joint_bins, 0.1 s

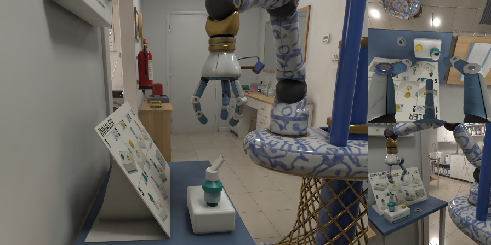R joints -60 28 -6 79 3 73 -20, 347 422 270, 0 0 -100, 29 96 0, 61, tips 0 -39 146, 33 19 146, -33 19 147. Torso joints 538. Base. Camera 380 1028 390, 9 -97 -21, -100 -9 0

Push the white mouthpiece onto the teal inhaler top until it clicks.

128 127 128 129 128 128 128 110 128 128 128 128 128 128 128 128 128 128 128 128 128
